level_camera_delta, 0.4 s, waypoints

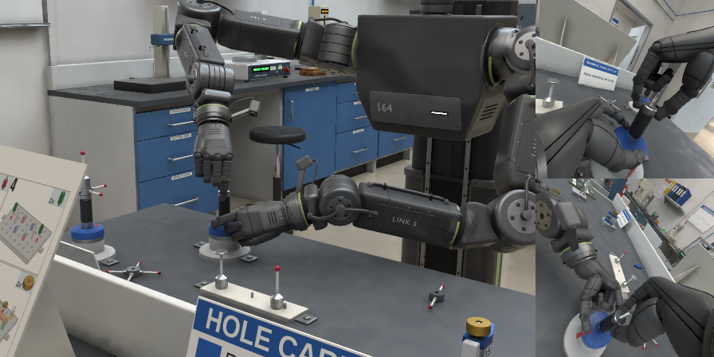R -76 304 1137, 0 100 0, 11 0 -99, 10, tips 12 23 105, 13 53 105, 6 38 60, -8 34 54, -18 34 48. L -67 361 1135, -64 41 65, 71 2 70, 23, tips 18 -16 105, 17 -64 105, 5 -38 53, -8 -36 48, -18 -35 43. Base. Camera 416, 0 24 97, 100 -1 0

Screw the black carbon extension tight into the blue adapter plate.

R499501499500500500498t487503500i513498500m500500500r500500500l500500500 L499511502500500497485t495493499i496507499m500500501r500500500l500500500 B500500500
